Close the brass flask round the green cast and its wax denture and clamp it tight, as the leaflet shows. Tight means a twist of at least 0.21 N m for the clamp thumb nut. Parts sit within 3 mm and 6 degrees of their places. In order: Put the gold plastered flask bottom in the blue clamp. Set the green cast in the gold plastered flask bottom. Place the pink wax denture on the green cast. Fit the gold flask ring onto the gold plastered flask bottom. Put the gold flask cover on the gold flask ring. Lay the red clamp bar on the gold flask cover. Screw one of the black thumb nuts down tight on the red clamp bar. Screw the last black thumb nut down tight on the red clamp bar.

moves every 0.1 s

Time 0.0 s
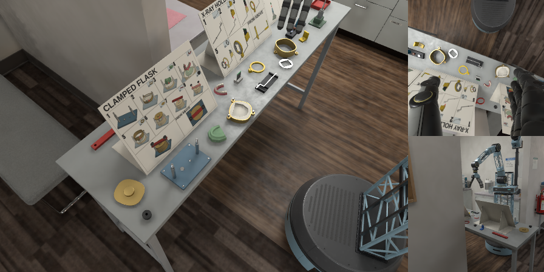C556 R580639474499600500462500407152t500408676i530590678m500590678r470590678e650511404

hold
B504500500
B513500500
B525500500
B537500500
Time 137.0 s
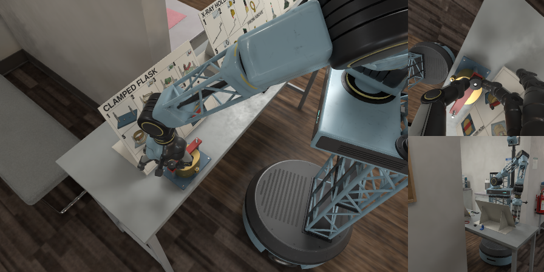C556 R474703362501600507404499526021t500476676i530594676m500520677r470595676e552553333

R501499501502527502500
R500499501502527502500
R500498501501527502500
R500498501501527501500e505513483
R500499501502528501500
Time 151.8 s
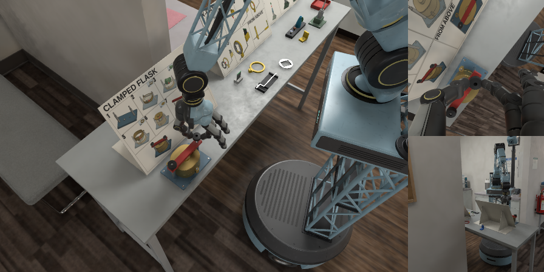C556 R494699387504600499599496485023t500475676i530598675m500521678r470594676e548529400

R500504499e496502505
R500505500500501500500e496503506
R500505500e496503506
R501504500e497503506
R500504501t500510497i500499500m500487496e497502506
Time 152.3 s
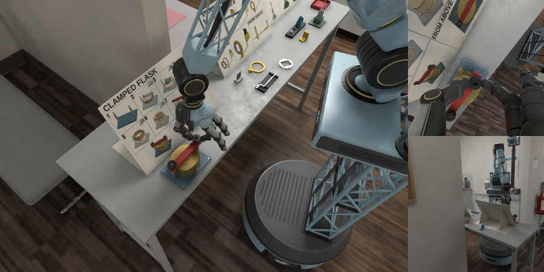C556 R495701387504600500599496484023t500475676i530598675m500521678r470594676e546531402

R500504500e496503506
R500500500
Ri500498501
hold
hold
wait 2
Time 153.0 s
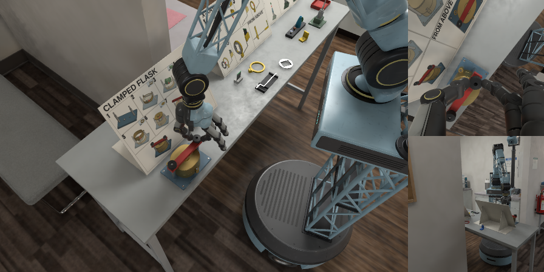C556 R494701387504600499599496484023t500475675i530595676m500521678r470594676e545531404

R500500500500501501500
R500501499499509501500e501499495
R500502499498520501500
R500502499496536501500
R501502500495549502500
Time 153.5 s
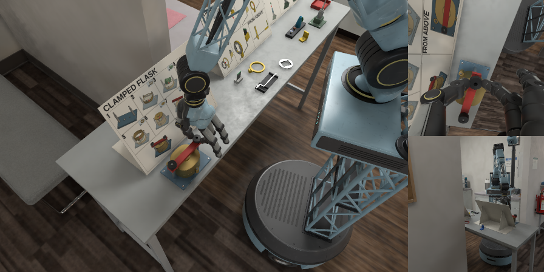C556 R494701387501600494585496447022t500475675i530595676m500521678r470594676e546530403

R501501500495555501500
R500501499495556499500e504498489
R500502499496556498500
R500502499497555497500
R500502498497555497500
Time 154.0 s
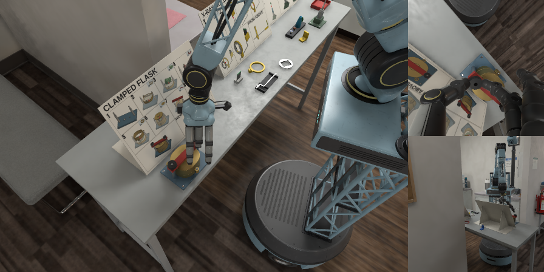C556 R494701387494599490497490401022t500475675i530595676m500521678r470594676e548529397

R500502498497556496500
R500502498497556496500e502501473
R499502498497555497500
R499502499497554497500
R500502499497553497500e502504469
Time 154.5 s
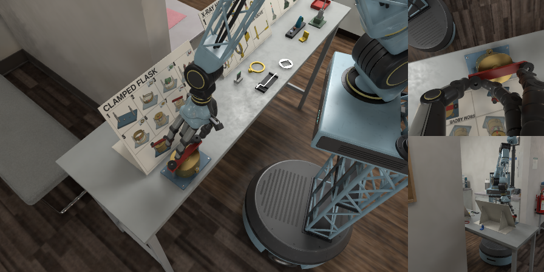C556 R494701387491599492413488453022t500476675i530595676m500521678r470594676e550529384

R499502499497551497500
R499502499498550497500
R499502499498548497500
R500501499498547498500
R500502499498546498500e504510466
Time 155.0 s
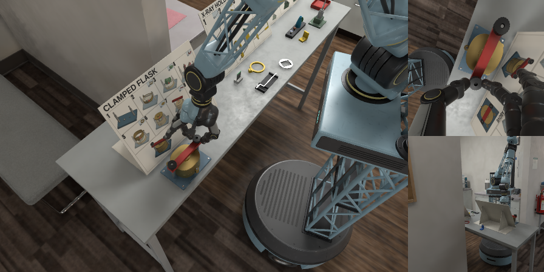C556 R494702387490599496409493541022t500476675i530595676m500521678r470594676e552532367

R500502499498545497500
R500501499498545497500
R500502500498544497500
R500502500498543497500i500499500m500485495e502515470
R500501499498543498500
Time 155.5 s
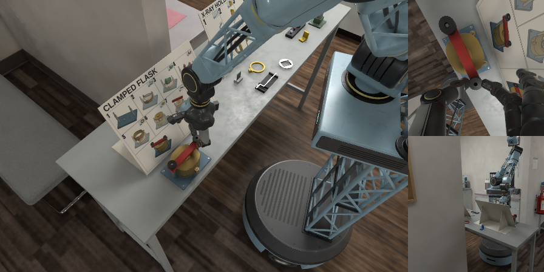C556 R494702387493600498468500595022t500475675i530595677m500521678r470594676e554538350

R500501499498543498500
R500501500498543497500e500517474
R500502499497543497500
R500502499498543498500e500517478
R500501499498543498500
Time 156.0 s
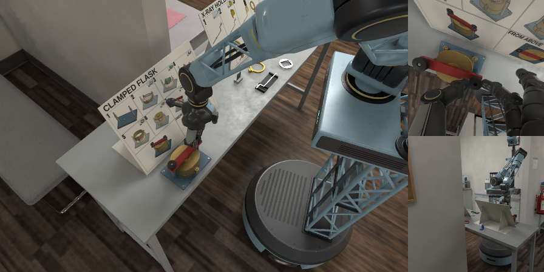C556 R494702387496600498547503588022t500475676i530594676m500521678r470594676e555546338

R500501499497543497500e498517482
R500502499497544497500
R500502499498539498500t500505498m500492498
R500501499498529499500t500501500m500499500
R500501499498518499500t500499500m500501500e499507494
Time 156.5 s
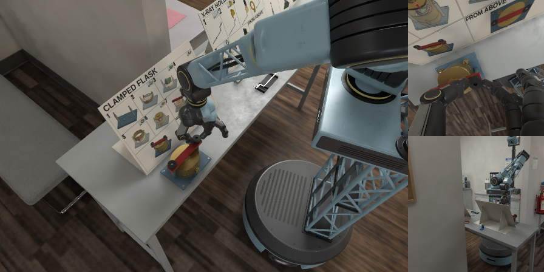C556 R495702387498600496592503540024t500474676i530594676m500522678r470594676e554553330

R500501499499508499500
R500501499t500499500m500501500
Rt500499500
Rt500495500i500504498m500505500r500504498
Rt500494500i500516491m500507500r500515493
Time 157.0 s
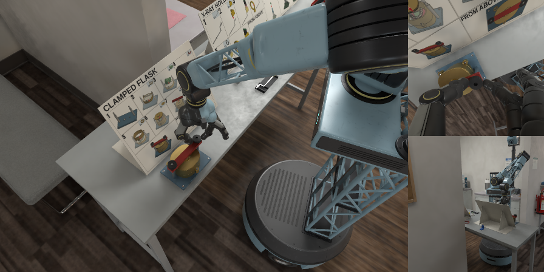C556 R494702387499600495593503537031t500471676i530596676m500525678r470596675e554554329

Rt500496500i500517491r500522488
R500500501500494501500i500516490m500503500r500520488
R500500501501485501500i500515490r500516489
R500500500502474502500i500513490m500499500r500510492
R500499500502464502500i500510492e501488511
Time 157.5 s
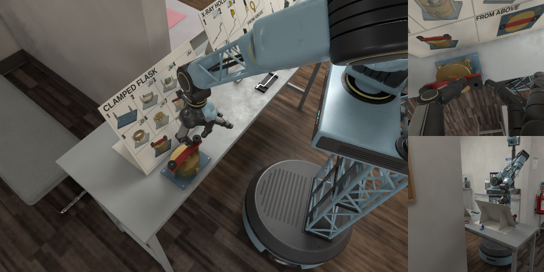C556 R494702387498600497578504562038t500468676i530622660m500529678r470622659e554552331

R501499500502459502500r500503497
R500500500502457503500i500504496r500502498e501487515
R500500500502457503500
R500500500502458502500
R500499501502458502500i500503497e499485521
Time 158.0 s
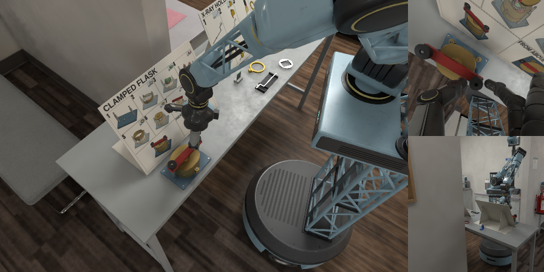C556 R494702387495600498509502600037t500468676i530621660m500529678r470624657e554545340

R500499500502458503500
R501500500502458503500e499486523
R500500501502458503500i500503497
R500500500502457502500
R500499500502457502500e497488527
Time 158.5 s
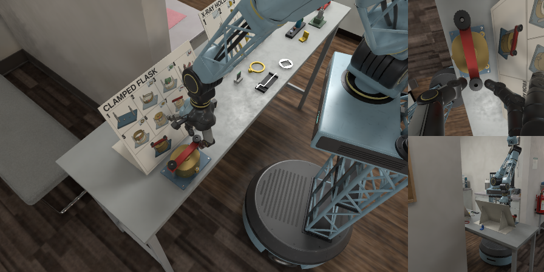C556 R494702387492600497434497575037t500468676i530620661m500529678r470624657e553537354

R500499500502457503500i500503497
R500500500502457503500
R500500501502456502500i500503497e496491529
R501500501502455502500i500503497
R501499499502454503500i500506494e496493530
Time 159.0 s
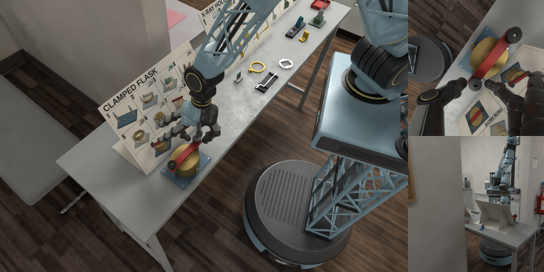C556 R494702387490599495400490501037t500468676i530617663m500529678r470624657e551532370

R501499500502453503500
R500500500502452503500
R499500501502451502500
R500500501502450502500e496498527
R501500500502450503500
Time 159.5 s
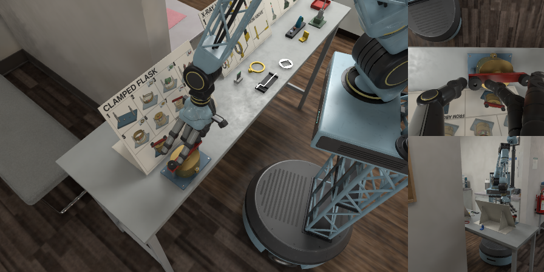C556 R494702387492599491441488420037t500468676i530619662m500529678r470624657e549529386

R501500500502449503500
R500499501502449503500e497500522
R499500500502450503500
R500500500502450503500
R500500501503450503500
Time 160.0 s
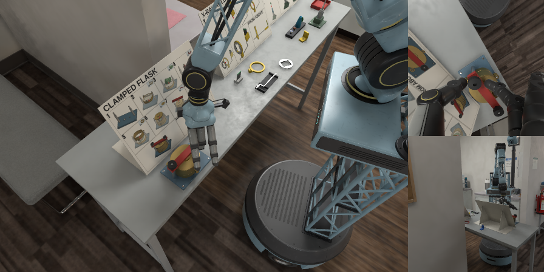C556 R494702387496599490534492406037t500468676i530619662m500529678r470624657e548529398

R500500501503450503500e497501515
R500500499502449503500
R500500500502449503500e498502516
R500500501502452503500t500502500m500498500
R500499500502464502500t500506500m500495500
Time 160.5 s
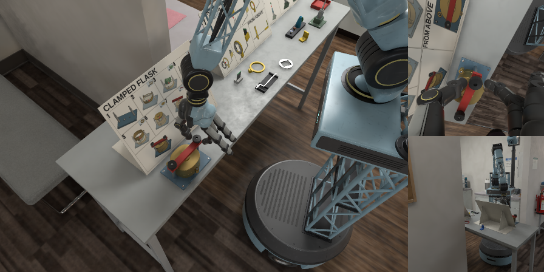C556 R495702387499600492596499471036t500469676i530619662m500528678r470624657e546530406

R500499500501479501500m500495500e499502513
R500500500500499500500t500506500m500495500
R500500500499517499500t500506500m500495500
R500500499498536498500t500502499m500497499
R501500500498549497500t500505498i500503497m500492497r500496504
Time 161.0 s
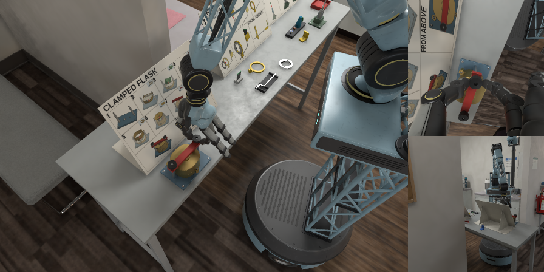C556 R494702387498600492585497447025t500474676i530619662m500523678r470624657e546530408

R501500501497555497500t500508497i500499501m500487495r500493506
R501500500497556497500t500510496i500495504m500487495
R501500500497555496500t500511496i500494504m500487495r500492506e503497480
R501500500497555496500t500510497i500494504r500492506
R501500499497555497500i500494504m500486495r500492506
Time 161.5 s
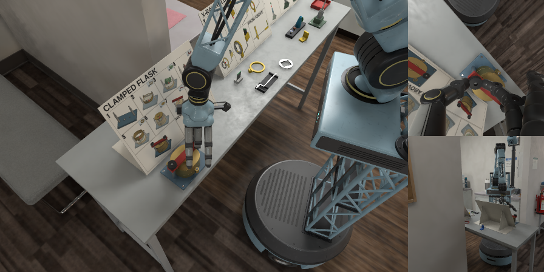C556 R494702387494599490496489401023t500475675i530611668m500521678r470613666e548529398

R502500499497555497500i500492505r500492505
R501500499497555496500i500492505r500492505
R501500498497555496500r500492505e504500470
R501500498497554497500i500495502r500492505
R501500498497552497500
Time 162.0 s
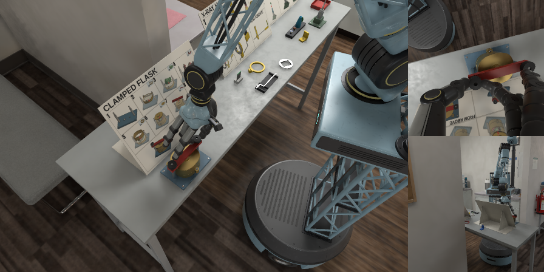C556 R494702387490599492412488453023t500475676i530601674m500521678r470602674e549529385

R501500498497550497500i500497502e504504467
R500500498498549497500i500495502
R500500498498547497500
R500500498498546497500i500498501
R500500498498546498500i500498501
